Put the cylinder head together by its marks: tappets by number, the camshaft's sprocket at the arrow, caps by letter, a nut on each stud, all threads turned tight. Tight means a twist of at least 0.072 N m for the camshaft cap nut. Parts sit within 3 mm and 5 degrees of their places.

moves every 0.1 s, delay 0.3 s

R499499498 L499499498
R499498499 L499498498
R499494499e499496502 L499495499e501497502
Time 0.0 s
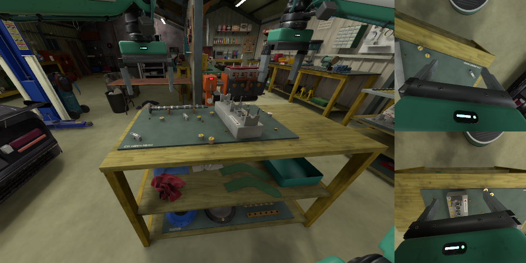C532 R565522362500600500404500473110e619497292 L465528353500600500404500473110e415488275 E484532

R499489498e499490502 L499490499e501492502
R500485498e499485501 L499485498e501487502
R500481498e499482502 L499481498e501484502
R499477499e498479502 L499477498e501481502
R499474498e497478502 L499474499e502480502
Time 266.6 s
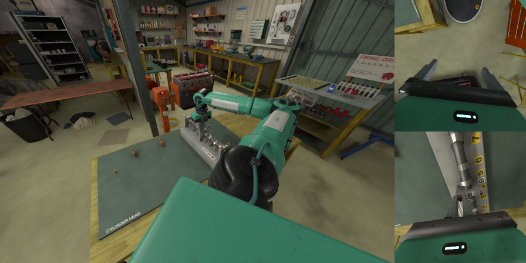C539 R507626410500600500592500539011e586568362 L395527193500600500517500401110e416505109 E434538

R500499500500558500500e500502500
R500499499500557500500
R500499499500557500500e500501500
R500499499500551500500
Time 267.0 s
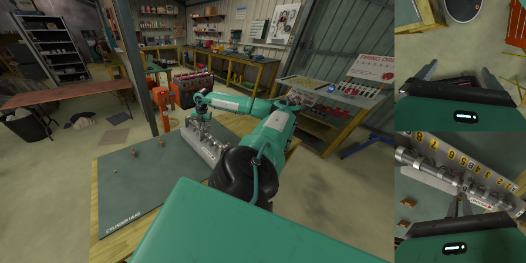C539 R507626410500600499591500458011e586568362 L395527193500600500517500401110e416505109 E434538

R500499499500543500500e500502500
R500499499500529500500
R501499499500518500511
R501499499500506500500
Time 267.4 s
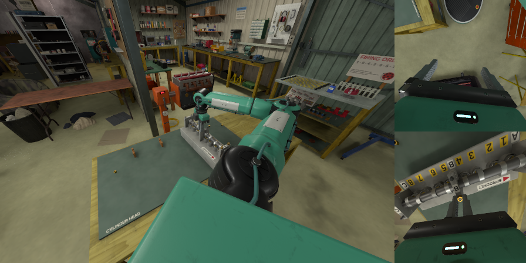C539 R507626410500600499533499406011e586568362 L395527193500600500517500401110e416505109 E434538

R501499499500494500500
R500499499500473500500e500501500
R500499499500454500500
R501499499501444500500e499498501
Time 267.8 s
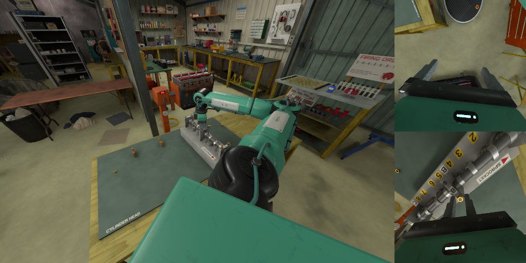C539 R507625410500600499505499400022e586569362 L395526193500600500517500401110e416505109 E434538

R501499498501442500500
R500498498500443500500e500501500
R500498499500442500500
R501499499500442500500e500501500
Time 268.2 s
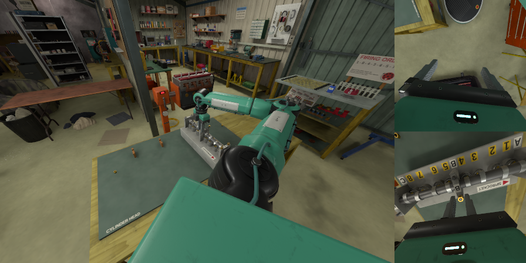C539 R507626410500600499557500418022e586568362 L395527193500600500517500401110e416505109 E434538

R501499499500442500500
R500499499500443501500
R500499499500443501500e500500500
R501499498501441500500
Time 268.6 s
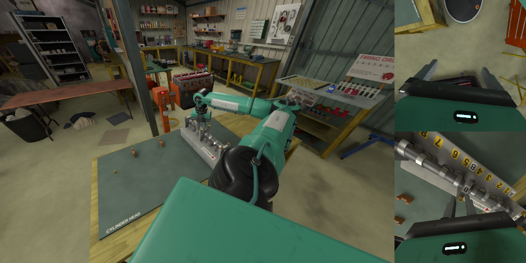C539 R507626410500600499599500487022e586568362 L395527193500600500517500401110e416505109 E434538

R501498499501442500500
R501499499500443500500e499498501
R500498499500443500500
R500499498500442500500e500501500
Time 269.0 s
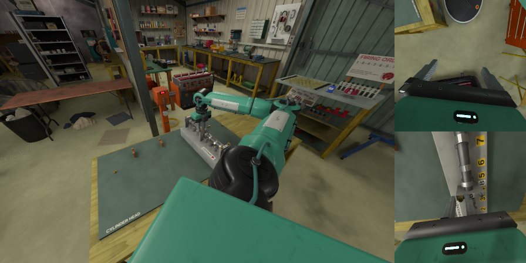C539 R507626410500600499583501556022e586568362 L395527193500600500517500401110e416505109 E434538

R501499498500442500500
R501499499500442500500e500501500
R501499499500443500500
R500498499500442500500
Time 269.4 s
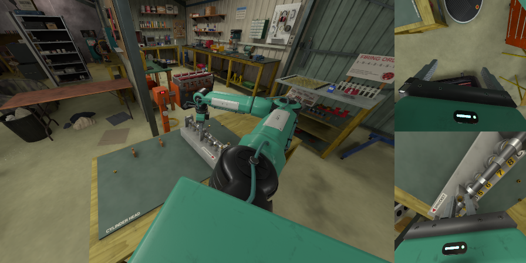C539 R507625410500600500514500599022e586567362 L395526193500600500517500401110e416504109 E434538

R500499499500442500500e500500500
R500499498500442500500
R501499499500442500500
R501499499500442500500e500501500
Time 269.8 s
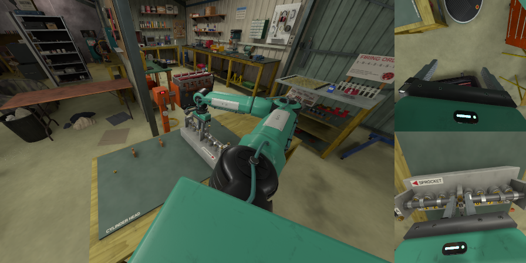C539 R507626410500600500429500570022e586566362 L395526193500600500517500401110e416505109 E434538

R500498499500444500500
R500498499500455500500
R501499498500468500478
R501500498500483500500
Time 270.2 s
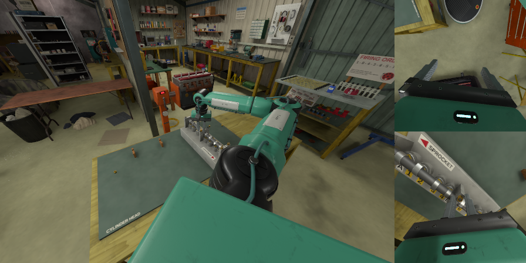C539 R507626410500600500400500495022e586567362 L395527193500600500517500401110e416505109 E434538

hold
R500500498500499500500
hold
hold
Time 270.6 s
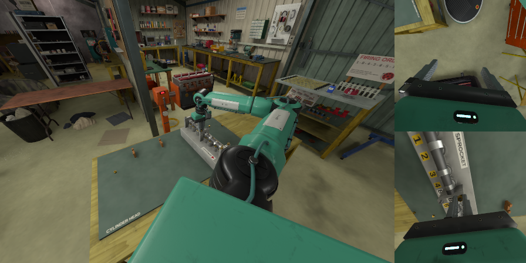C539 R507626410500600500415500448012e586566362 L395527193500600500517500401110e416505109 E434538

R500500498500516500500e500503500
R500500498500532500500
R500500498500544500500
R500500498500550500500e500501500
R500500498500553500500
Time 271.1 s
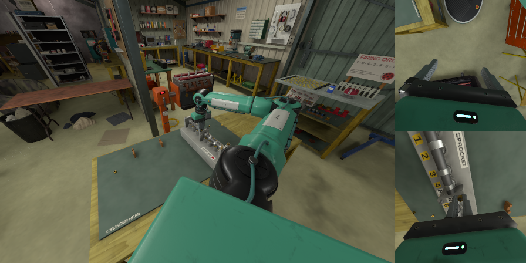C539 R507626410500600500411500454011e586566362 L395527193500600500517500401110e416505109 E434538

R500499498500554500500e500502500
R500499498500554500500
R500499498500553500500e500501500
R500499498500554500500
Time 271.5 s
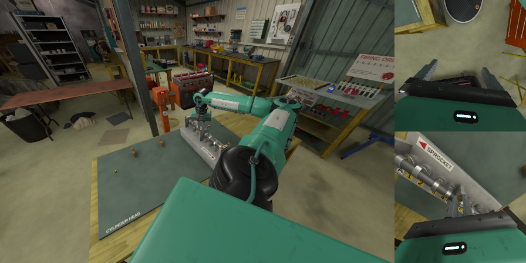C539 R507626410500600500400500510011e586566362 L395527193500600500517500401110e416505109 E434538

R500499499500554500500e500502500
R499499499500553500500
R499499499500553500500e500502500
R499499499500554500500
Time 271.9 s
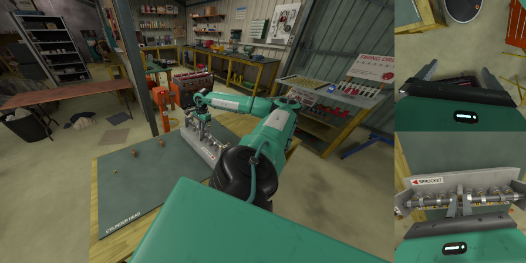C539 R507626410500600499435501576011e586566362 L395526193500600500517500401110e416505109 E434538

R499499499500553500500e500502500
R499499499501553500500
R500499499501553500500e501503499
R500499499500553500500
